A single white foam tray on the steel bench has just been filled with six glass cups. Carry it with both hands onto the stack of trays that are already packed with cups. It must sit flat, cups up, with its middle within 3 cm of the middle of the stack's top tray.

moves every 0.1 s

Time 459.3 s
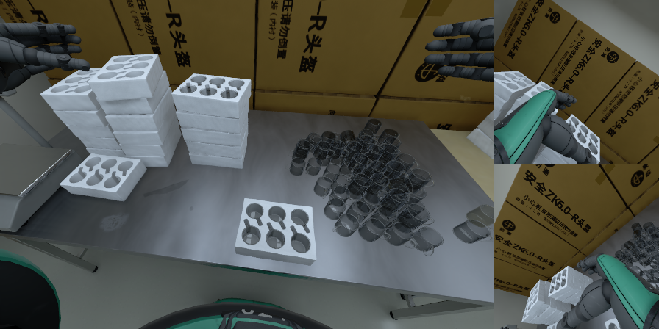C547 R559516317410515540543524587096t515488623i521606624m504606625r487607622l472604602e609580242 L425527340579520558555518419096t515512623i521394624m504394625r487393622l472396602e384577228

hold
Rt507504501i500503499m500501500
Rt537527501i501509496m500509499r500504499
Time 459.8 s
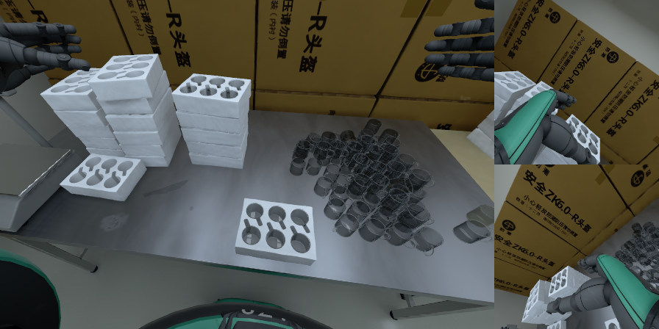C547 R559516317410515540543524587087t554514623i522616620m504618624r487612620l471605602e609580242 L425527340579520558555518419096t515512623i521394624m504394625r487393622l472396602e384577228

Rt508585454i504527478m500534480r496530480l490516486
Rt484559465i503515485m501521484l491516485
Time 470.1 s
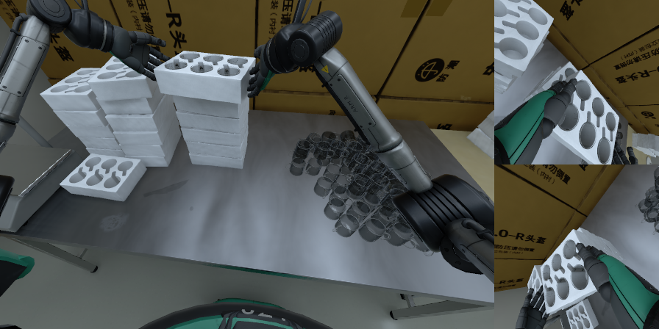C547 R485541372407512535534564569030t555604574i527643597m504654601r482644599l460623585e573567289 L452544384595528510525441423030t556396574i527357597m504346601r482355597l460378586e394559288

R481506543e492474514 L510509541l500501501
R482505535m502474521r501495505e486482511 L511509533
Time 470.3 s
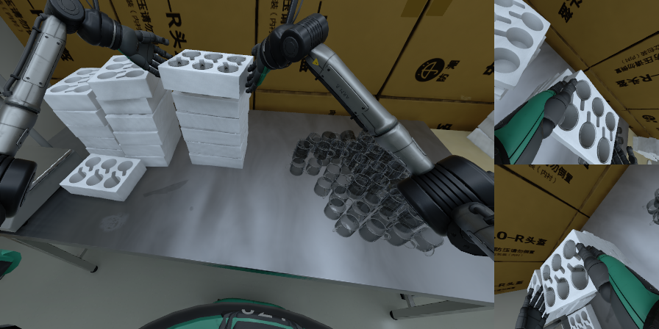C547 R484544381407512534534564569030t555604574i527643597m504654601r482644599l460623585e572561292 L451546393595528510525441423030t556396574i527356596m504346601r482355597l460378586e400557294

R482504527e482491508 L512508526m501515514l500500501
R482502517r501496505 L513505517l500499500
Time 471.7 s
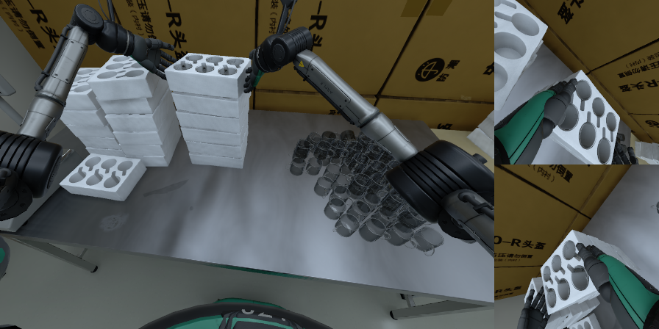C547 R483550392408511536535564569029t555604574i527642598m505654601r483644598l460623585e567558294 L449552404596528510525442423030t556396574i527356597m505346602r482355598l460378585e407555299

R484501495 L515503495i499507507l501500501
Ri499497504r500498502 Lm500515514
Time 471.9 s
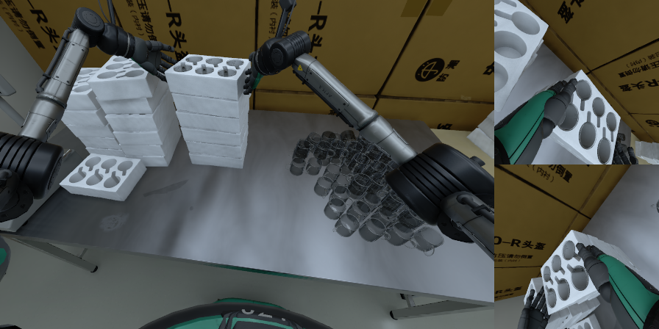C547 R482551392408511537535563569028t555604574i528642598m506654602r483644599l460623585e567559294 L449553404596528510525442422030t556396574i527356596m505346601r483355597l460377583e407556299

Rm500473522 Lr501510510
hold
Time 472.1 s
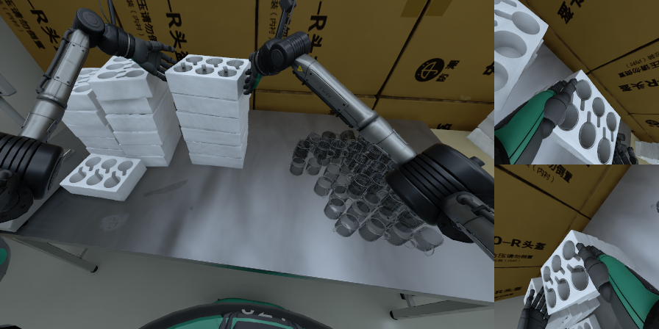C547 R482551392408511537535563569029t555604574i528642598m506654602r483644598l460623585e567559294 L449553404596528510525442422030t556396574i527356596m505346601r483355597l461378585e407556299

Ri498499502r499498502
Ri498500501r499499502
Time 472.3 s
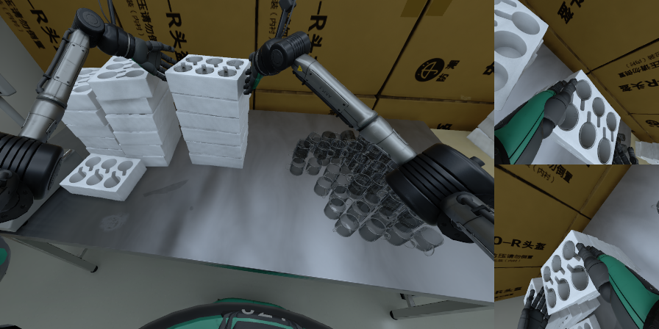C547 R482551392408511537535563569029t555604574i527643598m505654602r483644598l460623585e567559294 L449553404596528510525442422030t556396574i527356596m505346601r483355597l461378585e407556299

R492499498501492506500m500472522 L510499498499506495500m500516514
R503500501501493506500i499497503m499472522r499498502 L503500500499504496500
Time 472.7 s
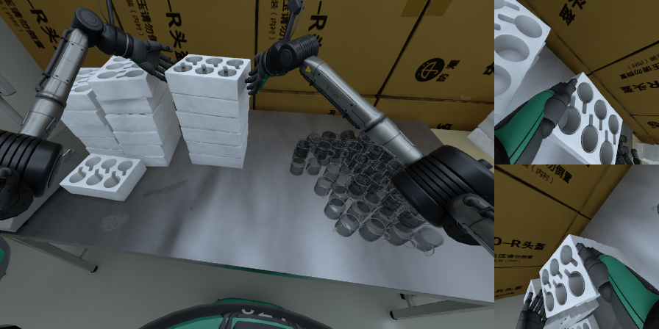C547 R487552393407510535533564570022t555604574i526641600m503640614r482643599l460623585e570559293 L447554405595529511526442423024t556396574i526362602m504353608r482361604l461378585e407555300

R514501504i501503497m501482511r500502498 L497500504500500499500m500509508r501504503
R512499503501497503500m502492505 L497499503500500499500i500498498m500507506
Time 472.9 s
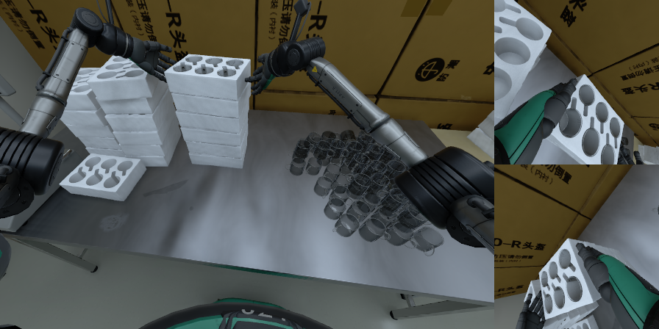C547 R489552394406509534532564570019t555604574i526643598m503632619r482644598l460623585e571559293 L446554406595529511527443423022t556396574i526364604m504356611r483364606l461378585e408554300

R509498501i500502497m502500500 L497498501500500500500i501494495m500506505
R507496500500499501500m502506497 L498497500i501494494m501504504r500493494
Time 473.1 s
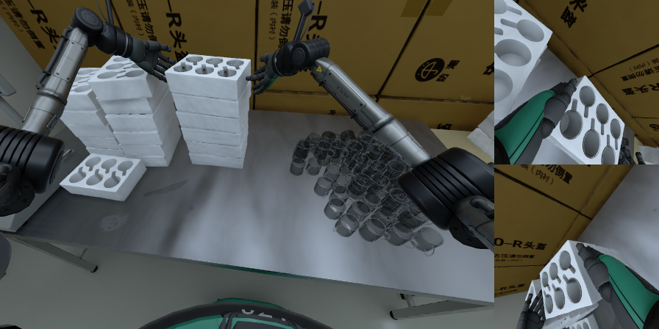C547 R492551395406508533530564571018t555604574i526643597m505631620r482645598l460623585e572559293 L446554407595530512527443423022t556396574i526359600m504359614r483364606l461378585e408554301

R505493499500500500500m500517487 L498493500m501502502r499491492
R503489499i501501498m500519484 L499488499i500498498m501499499r499493493
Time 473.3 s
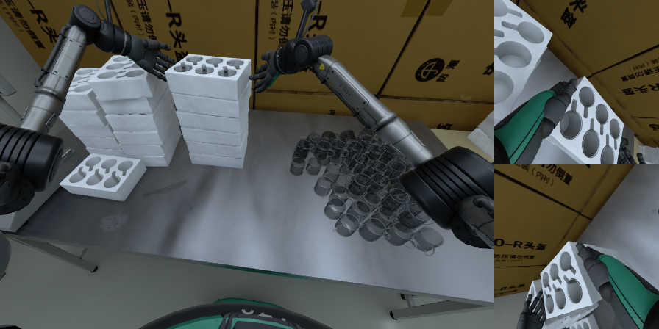C547 R492550395406508533530564571023t555604574i526643598m505642613r482645598l460623585e573559293 L445552407595529511527443423023t556396574i527357598m504360615r483357600l461378585e408553301

R501482497501500500500i501501498 L499480497501500500500m501497497
R500473495502500500500i500501498m500507493 L498473495502499500500m501495496
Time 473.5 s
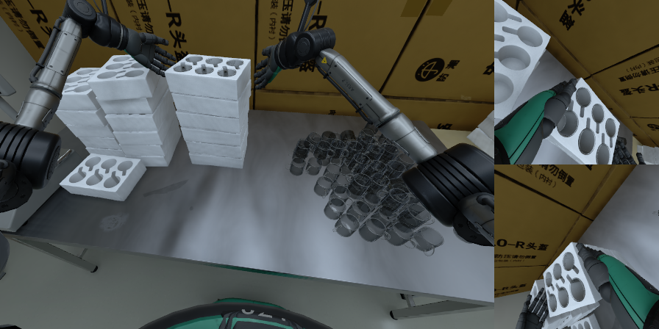C547 R493546394406507533530563571027t555604574i527641600m505651604r482645598l460623585e573558293 L445548406595529512527443422025t556396574i527356597m505358613r482356598l461378585e408552301

R497464489502500499500 L496465489502500499500i500499499m500491492
R495460482502500499500 L495460482503500499500i500499498m499491491
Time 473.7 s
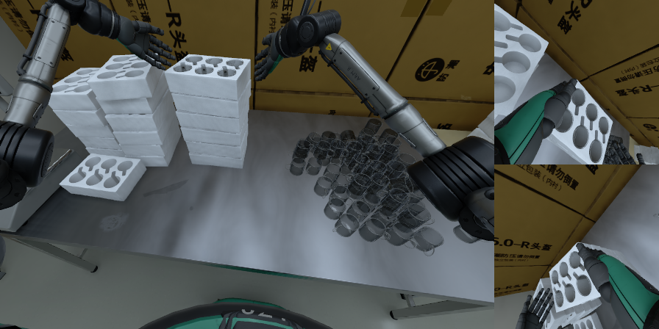C547 R492538391406508533530562572027t555604574i526641600m505653603r482645598l460623585e574555293 L444540404595528513527444422028t556396574i527356596m505352608r482355598l461378585e407550301

R493459473503500500500 L493460473503500499500m499493492
R491462466503500500500 L491462466
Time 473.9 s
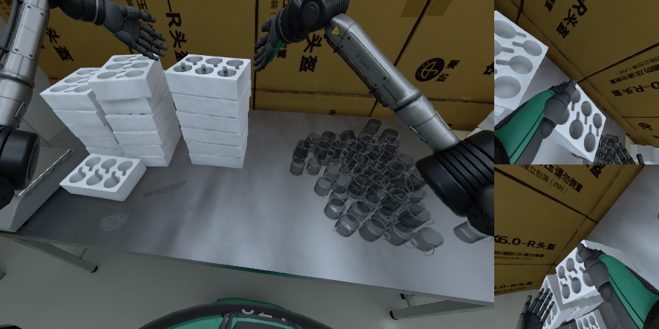C547 R491531387406507533531561573028t555604574i526641600m505653602r482645598l460623585e575553294 L443534400595528514527446421029t556396574i527357598m504348604r482355598l461378585e403550298

R490469461502500499500e507497498 L489468461502501499500i500499498
R489475459502499499500 L489474459503501499500i500499498
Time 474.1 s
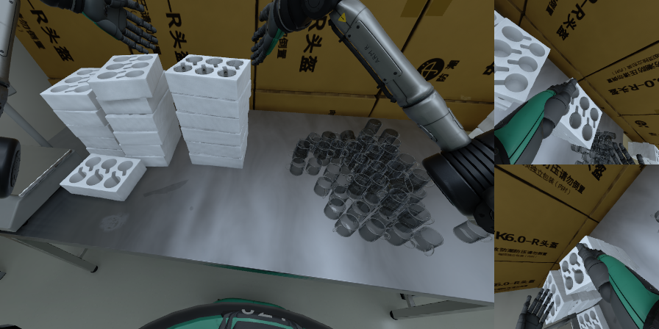C547 R489525379406507534531560574028t555604574i526641600m505653602r482645598l460623585e577552293 L441527392595527514527447420029t556396574i526358599m504347602r482355598l461378585e398550295

R491483465 L490483464i500498497
R493489473 L492489472i500498497
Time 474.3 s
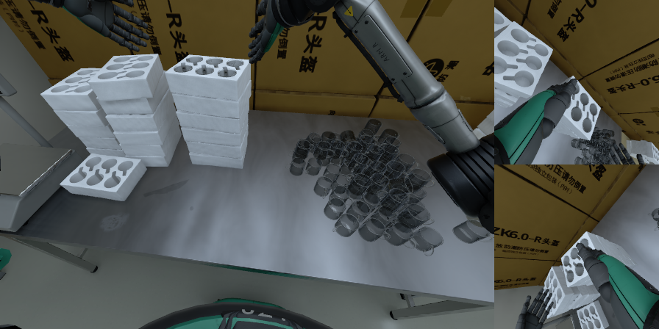C547 R487520370406507534531559575028t555604574i526641600m505653602r482645598l460623585e579552293 L439523383595527515527448419029t556396574i526359600m504347602r482355598l461378585e394552290

R496494484 L496495484
L499498494
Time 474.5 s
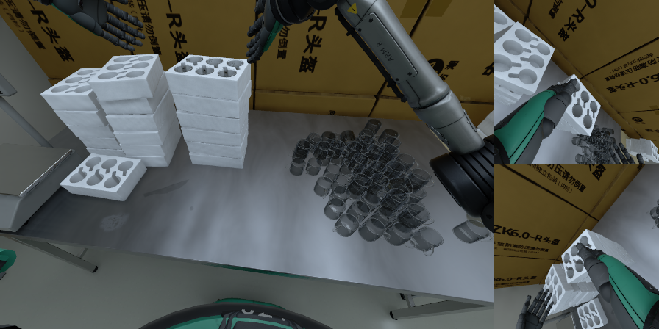C547 R486520367406507533531559575028t555604574i526641600m505653602r482645598l460623585e579551293 L438522380595527514527448419029t556396574i526359600m504347602r482355598l461378585e391552288

hold
R500500501
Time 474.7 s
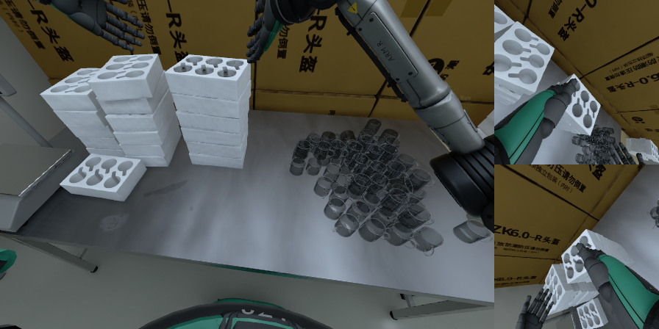C547 R486520367406507533531559575028t555604574i526641600m505653602r482645598l460623585e579551292 L438522380595527514526448419029t556396574i526359600m504347602r482355598l461378585e391552288

R499500500501500500500
hold
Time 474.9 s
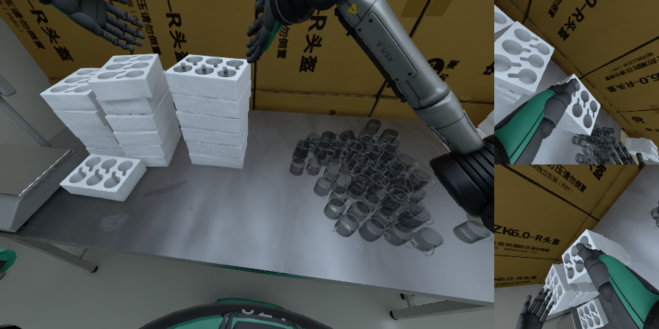C547 R486520367406507533531558575028t555604574i526641600m505653602r482645598l460623585e579551293 L438522380595527514526448419029t556396574i526359600m504347602r482355598l461378585e391552288

R500500499500500500500
hold
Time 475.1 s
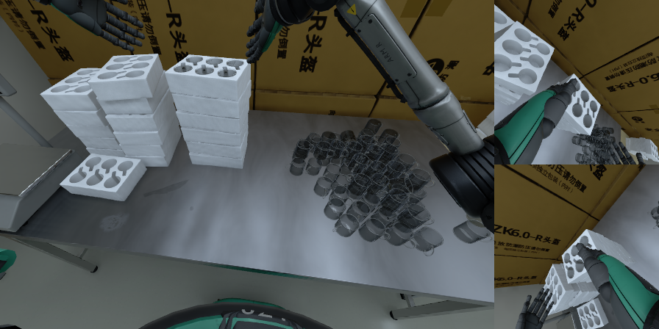C547 R486520367406507533531558575028t555604574i526641600m505653602r482645598l460623585e579552293 L438522380595527514526448419029t556396574i526359600m504347602r482355598l461378585e391552288

hold
hold
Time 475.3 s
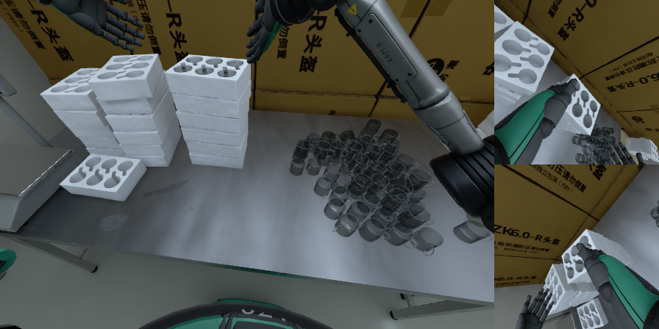C547 R486520367406507533531559575028t555604574i526641600m505653602r482645598l460623585e579552293 L438522380595527514526448419029t556396574i526359600m504347602r482355598l461378585e391552288

hold
hold
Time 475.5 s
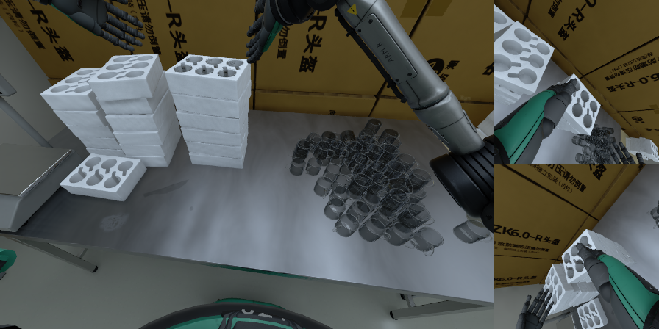C547 R486520367406507533531559575028t555604574i526641600m505653602r482645598l460623585e579552293 L438522380595527514526448419029t556396574i526359600m504347602r482355598l461378585e391552288

hold
hold
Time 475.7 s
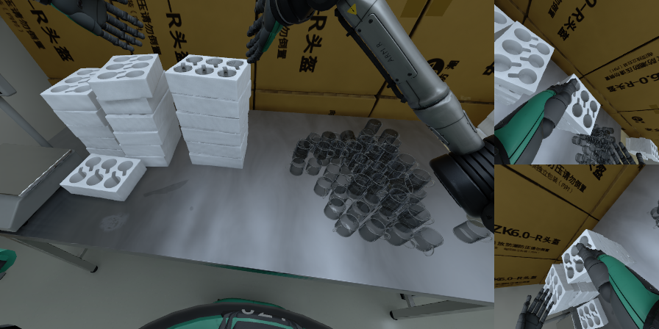C547 R486520367406507533531558575028t555604574i526641600m505653602r482645598l460623585e579552293 L438522380595527514526448419029t556396574i526359600m504347602r482355598l461378585e391552288

done
